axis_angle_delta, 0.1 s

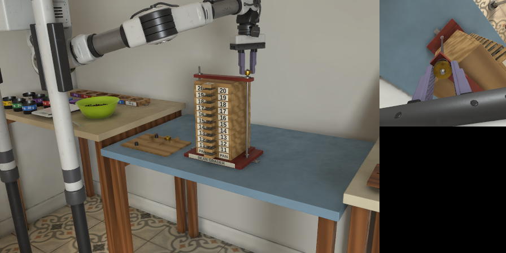R 662 -459 333, -1 0 -100, -80 61 1, 29. Base. Camera -507 -945 535, 81 50 -30, 52 -85 -4

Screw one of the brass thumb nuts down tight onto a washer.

position: 0.0 0.0 -0.6; gripper: 0.0
base: 0.0 0.0 0.0
